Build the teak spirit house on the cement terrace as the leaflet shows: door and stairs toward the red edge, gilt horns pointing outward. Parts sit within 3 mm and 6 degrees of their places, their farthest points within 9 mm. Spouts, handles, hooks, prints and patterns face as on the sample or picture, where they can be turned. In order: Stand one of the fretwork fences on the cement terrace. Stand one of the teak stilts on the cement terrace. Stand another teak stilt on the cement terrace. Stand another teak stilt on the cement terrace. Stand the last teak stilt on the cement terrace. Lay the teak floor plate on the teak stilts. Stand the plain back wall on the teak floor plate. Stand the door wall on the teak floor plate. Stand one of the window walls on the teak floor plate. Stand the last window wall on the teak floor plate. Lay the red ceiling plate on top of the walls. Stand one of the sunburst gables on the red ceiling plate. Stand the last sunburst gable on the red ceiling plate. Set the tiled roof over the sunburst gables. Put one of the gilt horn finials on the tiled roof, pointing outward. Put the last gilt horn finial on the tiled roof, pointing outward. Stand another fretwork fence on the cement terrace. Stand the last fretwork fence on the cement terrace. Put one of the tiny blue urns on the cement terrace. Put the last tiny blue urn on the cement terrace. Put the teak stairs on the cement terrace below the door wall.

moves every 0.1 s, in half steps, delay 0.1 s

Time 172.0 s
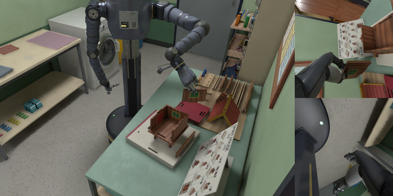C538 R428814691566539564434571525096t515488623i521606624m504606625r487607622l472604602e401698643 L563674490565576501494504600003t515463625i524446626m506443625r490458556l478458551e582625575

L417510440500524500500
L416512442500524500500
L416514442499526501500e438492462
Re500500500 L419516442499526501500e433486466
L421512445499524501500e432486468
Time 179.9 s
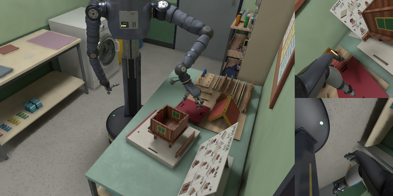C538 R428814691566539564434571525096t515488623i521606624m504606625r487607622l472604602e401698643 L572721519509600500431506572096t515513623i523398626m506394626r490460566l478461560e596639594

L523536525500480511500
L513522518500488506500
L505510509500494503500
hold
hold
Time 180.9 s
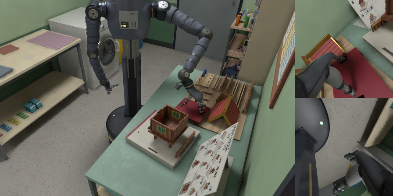C538 R428814691566539564434571525096t515488623i521606624m504606625r487607622l472604602e401698643 L577734525500600500420500560096t515513623i523398626m506394626r490460566l478461560e596643597

L499518501
hold
L500512503
L494510508503496503500m500501500
L487510518503494503500
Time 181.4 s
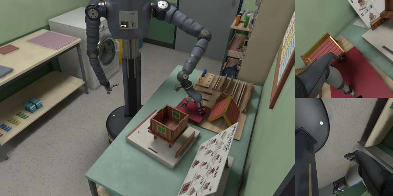C538 R428814691566539564434571525096t515488623i521606624m504606625r487607622l472604602e401698643 L576736525502600499419502559096t515513623i523398626m506392625r490460566l478461560e595645596

L482508522503490503500
L481508523503486503500i500495498m499505501
L484508518503486503500m499506501
L490508512504488502500i500494498m499507502
hold
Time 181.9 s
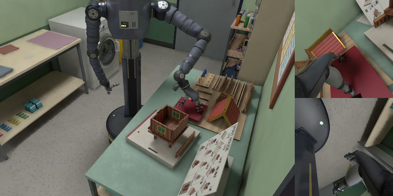C538 R428814691566539564434571525096t515488623i521606624m504606625r487607622l472604602e401698643 L573736529501600499414501550096t515512623i523397625m506393625r490460566l478461560e594647596

L498506504501498501500i500495498m500503501
L498498504
L498486504i500501500
L499466501i500501500
L499450499m500499500
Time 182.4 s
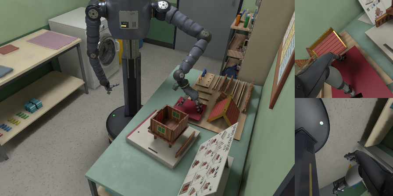C538 R428814691566539564434571525096t515488623i521606624m504606625r487607622l472604602e401698643 L572734530501600500413500549096t515512623i523396625m506396626r490460566l478461560e594646596

L499456499
L500472500m500498500
L500486500
hold
hold
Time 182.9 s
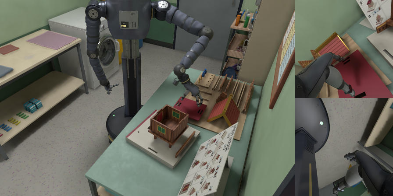C538 R428814691566539564434571525096t515488623i521606624m504606625r487607622l472604602e401698643 L572726530501600500413500549096t515513623i523398626m506394626r490460566l478461560e597642598

L499500501497496500500t500496502i501502500m500504500
L497500503496490501500t500488502i501509500m500511500
L494500505491482505500t500487501
L493500507488474508500t500488501m500511500
L493502510487470509500i500507499m500511499
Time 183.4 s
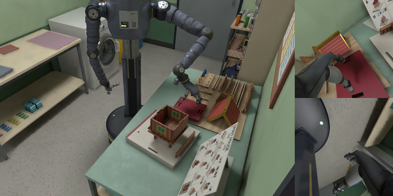C538 R428814691566539564434571525096t515488623i521606624m504606625r487607622l472604602e401698643 L571726530498600495408500539081t515502624i524408626m506404626r490460566l478461560e596643598

L493502510487468509500i500510500m500511500e497504497
L491500508487468509500t500498498i500511500m500512500
L491500508487468509500t500493499i500511500m500512500
L490502510487468509500t500490500i500511500m500512500
L490502510487468509500t500489500i500511500m500506500
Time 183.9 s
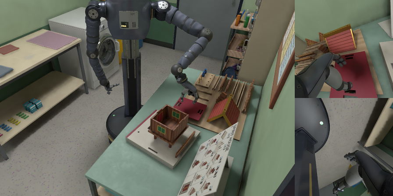C538 R428814691566539564434571525096t515488623i521606624m504606625r487607622l472604602e400698643 L569726532493598483401495513059t515494625i524420626m506421626r490460566l478461560e596645598

L491502511487468509500t500489500i500506500m500505500
L491500508487468509500t500490500i500504500m500504500
L490502510487468509500t500499499i500503499m500503499
L490502510486468508500t500496499i499504499m500505499r500499498l501499498
L490502510486468508500t500499500i500500499m500501500r500499500l501500500
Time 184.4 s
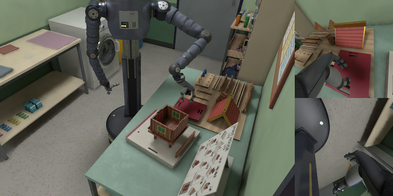C538 R428814691566539564434571525096t515488623i521606624m504606625r487607622l472604602e400698643 L566727534492594466403485481034t515480624i524432625m506430625r490460566l478461560e595648599

L490502510487468509500t500495500i500501500m500502500l500500499
L490502510487468509500t500492499i500502500m500502499r500500498l500500498
L490502510487468509500t500499500i500499501m500499500r500500501l500500501
L488500508487468509500t500500501l500500501
L488502508485468511500
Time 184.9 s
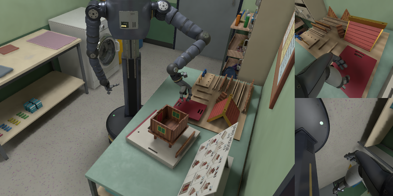C538 R428814691566539564434571525096t515488623i521606624m504606625r487607622l472604602e400698643 L564727536497588452415473455027t515474624i524433625m506432625r490459565l479461559e594651600

L490502510485468511500
L490502510487468509500
L488502508487468509500
L488502508487468509500
L488502508486468508500
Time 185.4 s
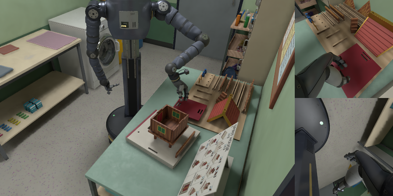C538 R428814691566539564434571525096t515488623i521606624m504606625r487607622l472604602e400698643 L561727538506581442435459436029t515476625i524431626m506431625r490459566l478461560e593654601

L488500508486468508500
L488502508487468509500
L490502507487468509500
L488502508487468509500
L487500507485468511500
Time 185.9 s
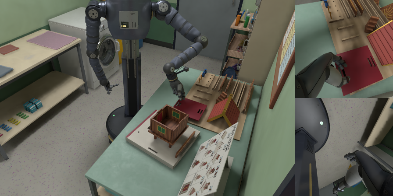C538 R428814691566539564434571525096t515488623i521606624m504606625r487607622l472604602e400698643 L558727540519574435461445426029t515476625i524431626m506431625r490459566l478461560e592658602

L487502507487468509500
L487502507486468508500
L488502508486468508500
L490502507487468509500
L488502505487468509500
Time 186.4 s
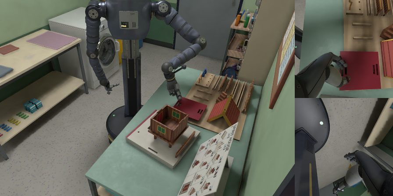C538 R428814691566539564434571525096t515488623i521606624m504606625r487607622l472604602e400698643 L555727542533567434489433427029t515476625i524431626m506431625r490459566l478461560e590661604

L487502507485468511500
L487500507485468511500
L488500505486468508500
L488500505486468508500e494508503
L487502507487468509500
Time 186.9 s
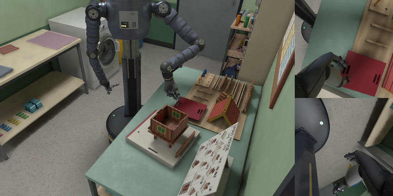C538 R428814691566539564434571525096t515488623i521606624m504606625r487607622l472604602e400698643 L553728543546562437515425436029t515476625i524431626m506431625r490459566l478461560e589665606

L488502505487468509500
L488502505487468509500
L488500505487470509500
L490500504487474507500
L493500504491480505500
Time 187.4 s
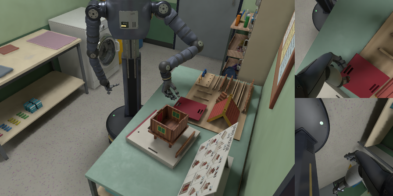C538 R428814691566539564434571525096t515488623i521606624m504606625r487607622l472604602e401698643 L550728545559560445538420454029t515476625i524431626m506431625r490459566l478461560e587668608

L496500504494488503500
L499500501497494503500
L500500500499498501500
L500500500
hold
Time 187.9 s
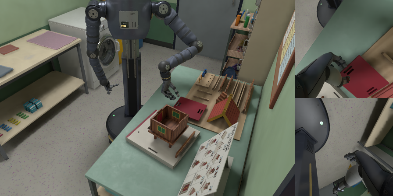C538 R428814691566539564434571525096t515488623i521606624m504606625r487607622l472604602e401698643 L549728546563559449546419463029t515476625i524431626m506431625r490459566l478461560e586669609

L500502500
L501514499
L501528499
L504544496
L507550493500502500500
L513534491
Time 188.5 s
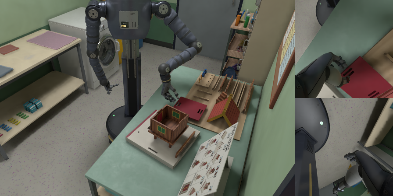C538 R428814691566539564434571525096t515488623i521606624m504606625r487607622l472604602e401698643 L550734545563559449545419463029t515476625i524431626m506431625r490459566l478461560e585671609

L515514489
L518504487
L518500487
L515500489
L512500492
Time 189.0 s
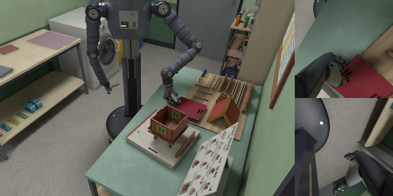C538 R428814691566539564434571525096t515488623i521606624m504606625r487607622l472604602e401698643 L554739542563559449545419462029t515476625i524431626m506431625r490459566l478461560e585671609

L507496496496500496500
L500494500492500491500
L494492505488500484500
L491488505482500478500e492506494
L491488505481500477500e497488473
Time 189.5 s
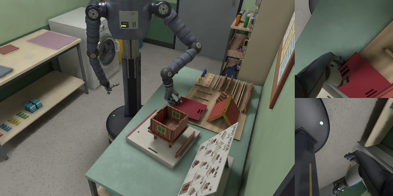C538 R428814691566539564434571525096t515488623i521606624m504606625r487607622l472604602e401698643 L555737541566551446539414467030t515476625i524431626m506431625r490459566l478461560e585671609

L487492504484500480500i500500499e502462443
L490494504484500480500e500444421
L496496504482500478500e488440410
L500498506484500480500e475446417
L501498504488500484500i500501500e473466441
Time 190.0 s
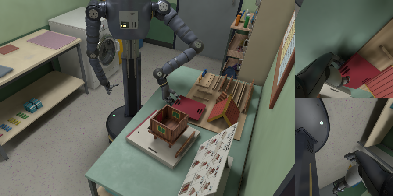C538 R428814691566539564434571525096t515488623i521606624m504606625r487607622l472604602e400699643 L553734542574526438520404483030t515476625i524430625m506431625r490459566l478461560e583661593

L498498504492500488500e479484465
Li500502500
L501500501499498499500
hold
L499500501500500500500
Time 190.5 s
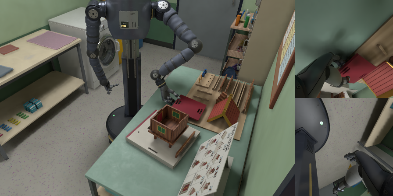C538 R428814691566539564434571525096t515488623i521606624m504606625r487607622l472604602e401698643 L553733543576515437511401490030t515476625i524430625m506431625r490459566l478461560e579657585

Lt500494499i499500500m500504500
Lt500493499m500505500
Lm500505500
Lt500496500m500499500
Li501500500
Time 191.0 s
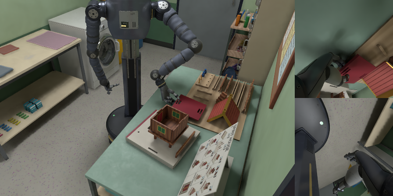C538 R428814691566539564434571525096t515488623i521606624m504606625r487607622l472604602e401698643 L553733543576515437511401490022t515469624i523430625m506434626r490459566l478461560e579657585

Lt500497500
Lt500497500
Lt499497500
Lt499497500
Lt500497500
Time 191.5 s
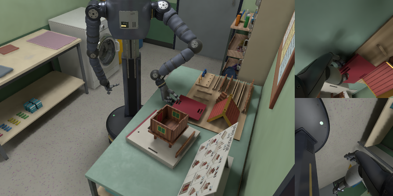C538 R428814691566539564434571525096t515488623i521606624m504606625r487607622l472604602e401698643 L553733543576515437511401490019t515465624i524430625m506431626r490459566l478461560e579657585

Lt500497500
Lt500497500
Lt500497500
Lt500497500
Lt500497500
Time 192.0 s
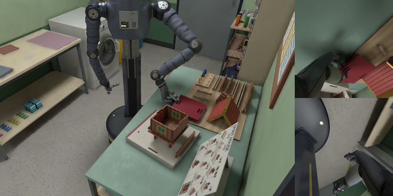C538 R428814691566539564434571525096t515488623i521606624m504606625r487607622l472604602e401698643 L553733543576515437511401490015t515461624i524430625m506431626r490459566l478461560e579657585

Lt500497500
Lt500499499i500502500m500503499r500500499
Lt501490496i499506499m500507498r500500498l501500498
Lt502480490i498511497m500512495r500500497l501500497
Lt503475487i498514496m499514494r500500497
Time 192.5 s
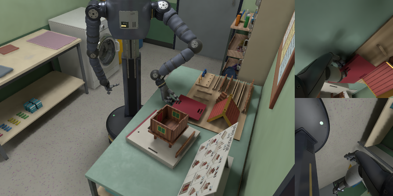C538 R428814691566539564434571525096t515488623i521606624m504606625r487607622l472604602e401698643 L553733543576515437511401490009t515456623i524432625m506433625r490459566l479461559e579657585

Lt503479489r500500497l501500497
Lr500500497
Lr500500497l500500498
Lr500500497l500500498
Ll500500498
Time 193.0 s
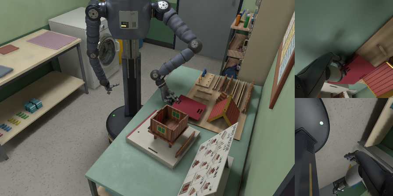C538 R428814691566539564434571525096t515488623i521606624m504606625r487607622l472604602e401698643 L553733543576515437511401490002t516452622i523435624m506436624r490460561l479461555e579657585

Lr500499497l500499498
hold
hold
Lr499499498l500499499
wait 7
L500498500
L500488500
L500478500
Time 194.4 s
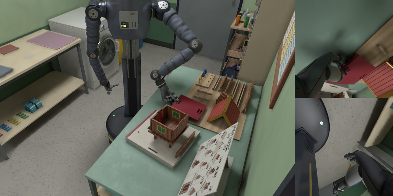C538 R428814691566539564434571525096t515488623i521606624m504606625r487607622l472604602e401698643 L553733543576515437511401490002t516452622i523435624m506436624r490458556l478459551e579657585

L500468500t502480489m500511496r500499499l500499499
L500460500
L500464500e510480496
L500472500e506484495
hold
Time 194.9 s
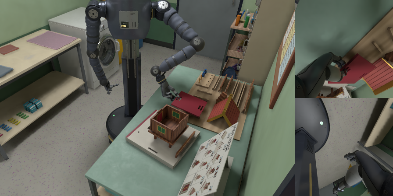C538 R428814691566539564434571525096t515488623i521606624m504606625r487607622l472604602e401698643 L553726543576515437512401490002t516452622i523434624m506436624r490457555l478458550e582653585

L500496500
L500498500
hold
L499498499
L496490493499500499500
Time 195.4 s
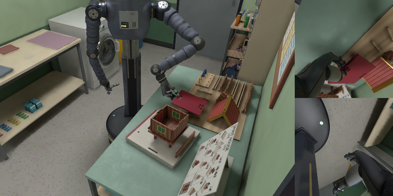C538 R428814691566539564434571525096t515488623i521606624m504606625r487607622l472604602e400698643 L553723543576515437512401490002t516452622i523434624m506436624r490457555l478458550e582652584

L489476485499502499500
L478456471499504496500
L471438456499504496500e482458460
L465424448499504496500t501480489e476444451
L463420445499504496500e469438449
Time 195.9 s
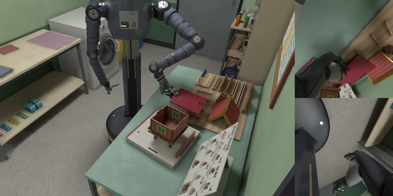C538 R428814691566539564434571525096t515488623i521606624m504606625r487607622l472604602e401698643 L550716538575514436510401490002t516452622i523434624m506436624r490457555l478458550e580647579

L461422443499504496500e466444455
L461426440499504496500
L457436433499504496500
L453446426497504494500
L448466420497506494500
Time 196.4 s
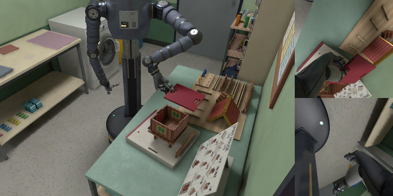C538 R428814691566539564434571525096t515488623i521606624m504606625r487607622l472604602e401698643 L539694520573511432506401491002t516452622i523434624m506436624r490457555l478458550e571634568

L445486417497506494500
L442496414499506496500
L444500416499506496500e422498471
L447502419499506496500
L451500426499504496500
